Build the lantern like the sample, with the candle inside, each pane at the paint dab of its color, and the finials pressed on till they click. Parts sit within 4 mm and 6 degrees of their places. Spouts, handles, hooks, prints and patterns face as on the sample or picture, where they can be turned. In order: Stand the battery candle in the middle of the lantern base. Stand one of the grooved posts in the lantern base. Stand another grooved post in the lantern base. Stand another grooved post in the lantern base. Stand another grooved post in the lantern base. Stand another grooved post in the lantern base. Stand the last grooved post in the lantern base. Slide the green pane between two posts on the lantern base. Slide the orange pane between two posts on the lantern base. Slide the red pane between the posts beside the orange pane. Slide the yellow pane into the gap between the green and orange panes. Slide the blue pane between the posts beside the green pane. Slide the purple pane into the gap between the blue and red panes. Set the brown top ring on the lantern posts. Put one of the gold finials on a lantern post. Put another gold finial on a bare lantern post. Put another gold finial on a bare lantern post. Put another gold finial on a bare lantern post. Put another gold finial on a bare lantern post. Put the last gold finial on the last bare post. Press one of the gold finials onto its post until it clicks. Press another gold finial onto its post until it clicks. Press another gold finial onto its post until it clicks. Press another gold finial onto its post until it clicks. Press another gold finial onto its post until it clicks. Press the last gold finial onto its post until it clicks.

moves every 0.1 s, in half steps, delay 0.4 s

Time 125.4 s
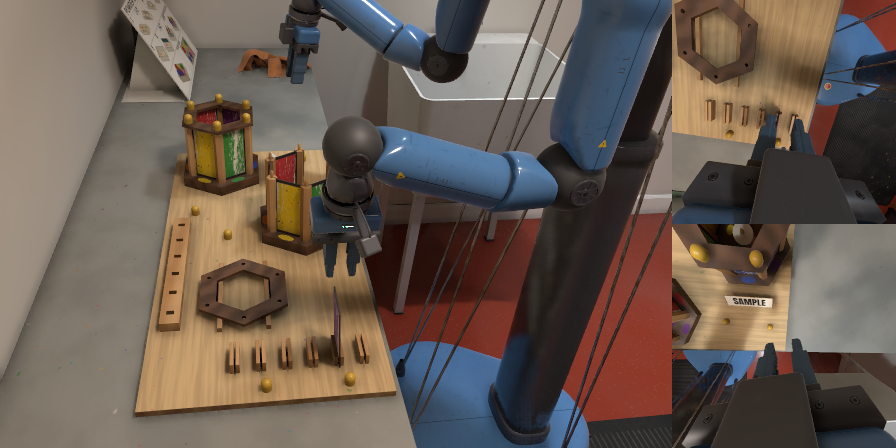C535 R480632573486599506462489592023e559604542 L506648419498599516599500514023e586606430

hold
hold
L502516501
L502534501
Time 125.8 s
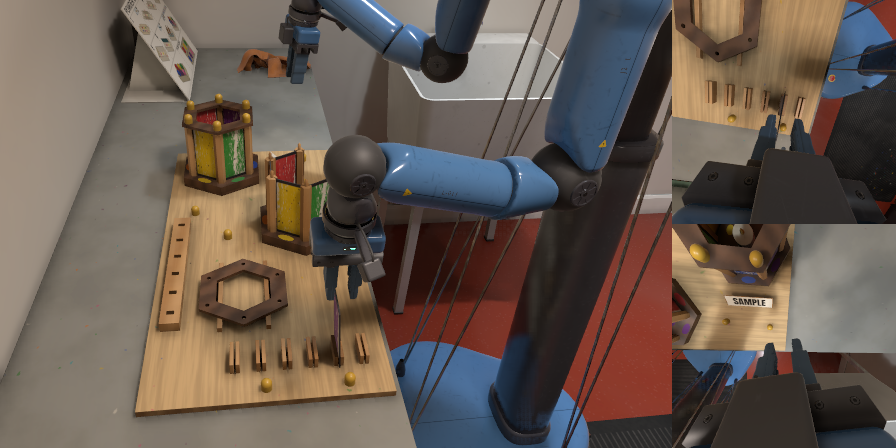C535 R480632573486599506462489592023e559604542 L506649413498599514599500514023e585606430

L503554499
L503568499
L503560499
L503542499499500502477
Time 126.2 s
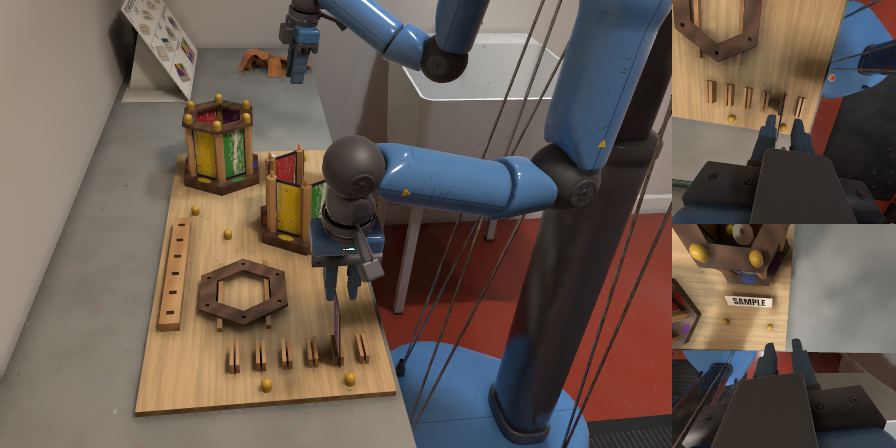C535 R480632573486599506462489592023e559604542 L506651413498599514599500514023e585606430

L503522499
hold
hold
hold
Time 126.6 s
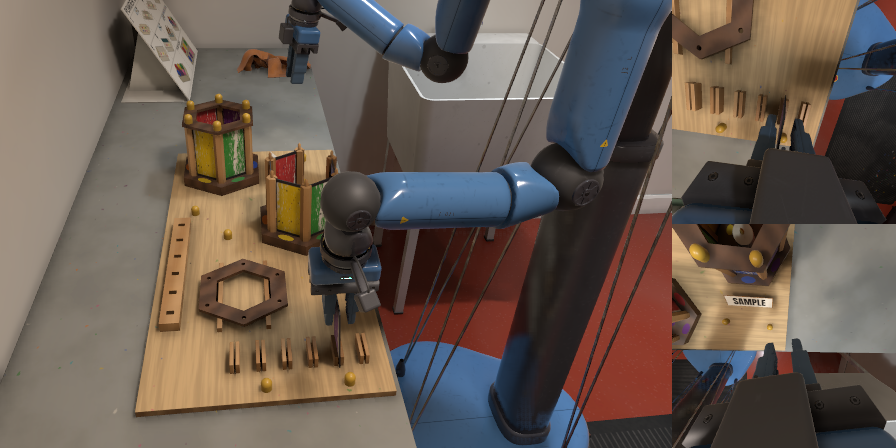C535 R480632573486599506462489592023e559604542 L506664413498599514599500514023e586606430

hold
hold
hold
L502488501
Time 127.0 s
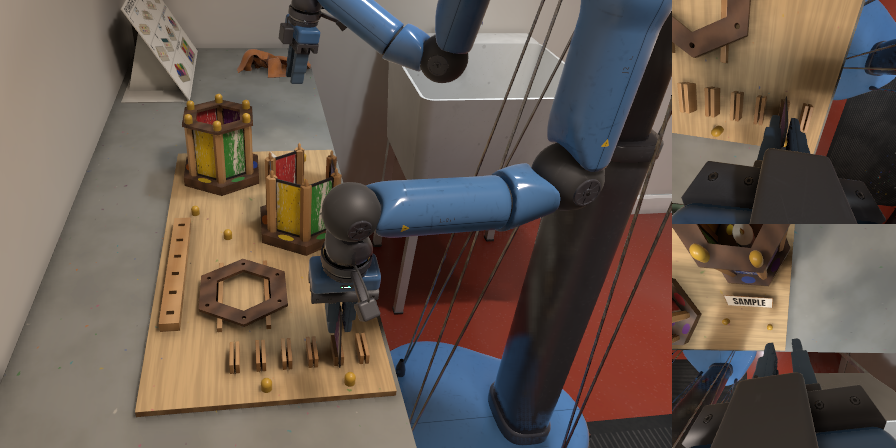C535 R480632573486599506462489592023e559604542 L506666413498599514599500514006e586606430

L502472501
L503458499
L503444499
L500422500499500504500
L499406504499500509500
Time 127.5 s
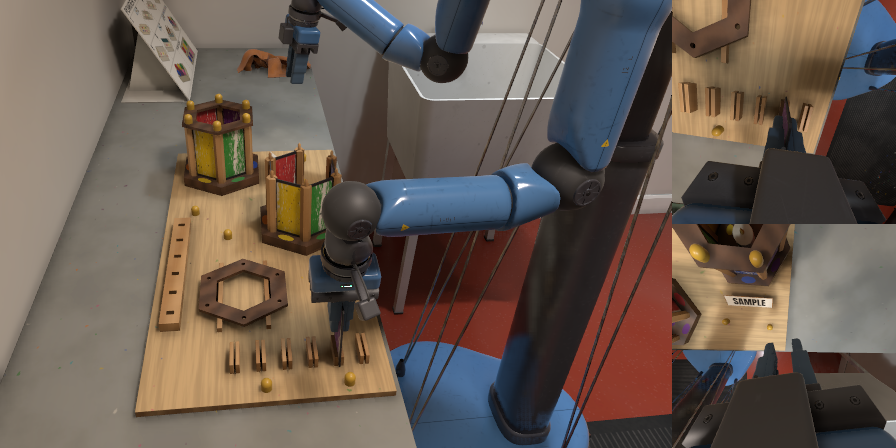C535 R480632573486599506462489592023e559604542 L506664413498599514599500514006e586606430

L498408518498496511500
L496418536499490509500
L491436561502482508500
L488454585503474509500
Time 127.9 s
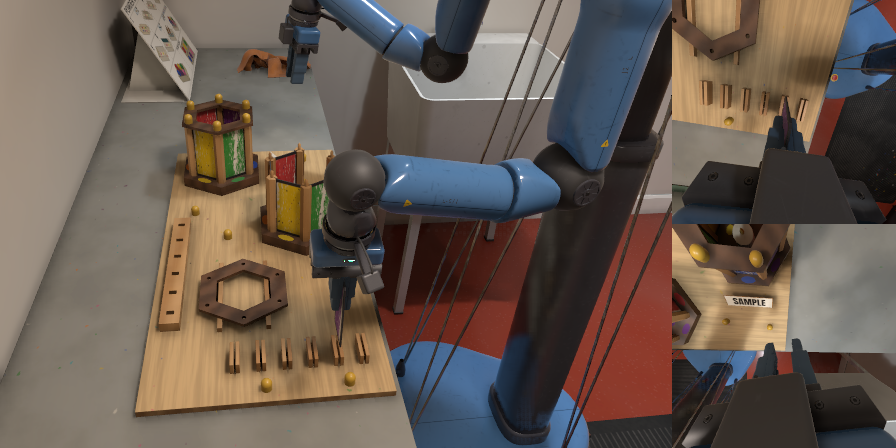C535 R480632573486599506462489592023e559604542 L506649413495599513599503514006e586606430

L487470601507470504500
L488482609507468500500
L488486614508468498500
L486486613508468498500
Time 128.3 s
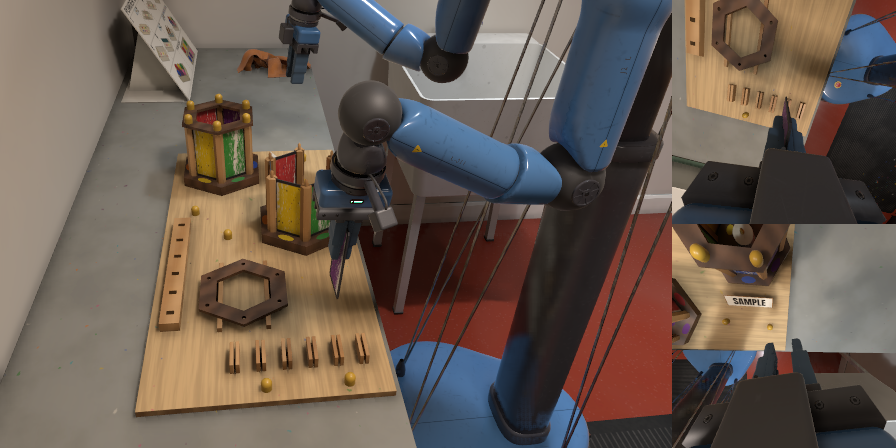C535 R480632573486599506462489592023e559604542 L504632423487598511596510524006e587606430

L486486613509466497500
L488484614509466497500
L488484614507468497500
L488486614507468497500
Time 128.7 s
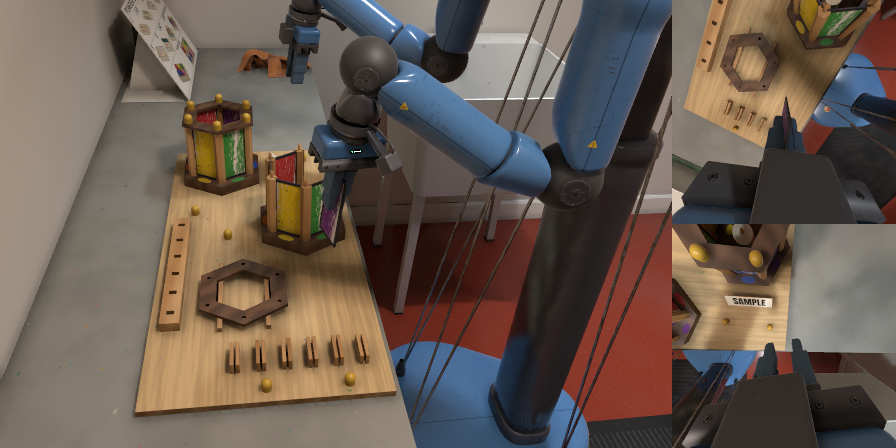C535 R480632573486599506462489592023e559604542 L501627447483598512588509547006e584606431

L488486614507466497500
L487484611505466496500
L487484611503468495500
L488486609503468495500
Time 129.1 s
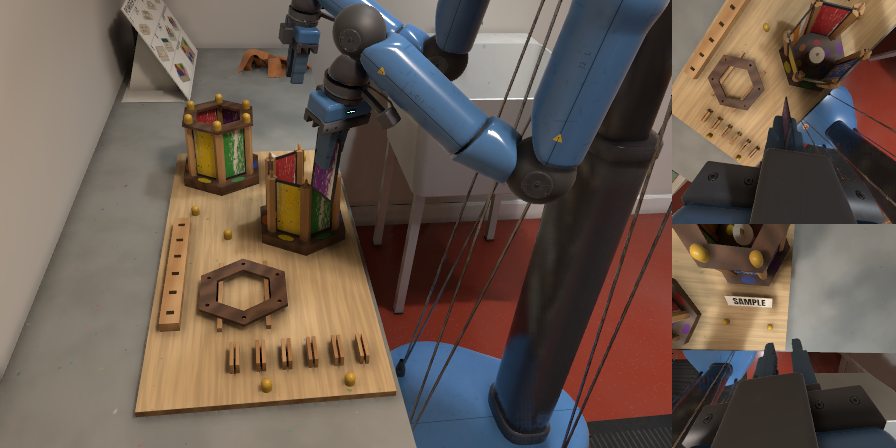C535 R480632573486599506462489592023e559604542 L498624471482598512573505568006e574604436

L489490601502470494500
L493498584499476494500
L497516560498482496500
L499534535498490496500
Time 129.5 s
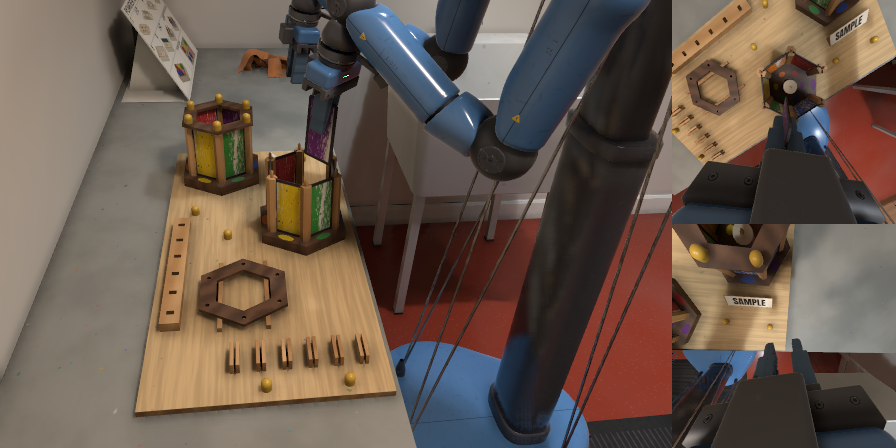C535 R480632573486599506462489592023e559604542 L495620495483598510554501584006e562600449

L500538514498496496500
L503532502498498496500
L504522498
L503514499
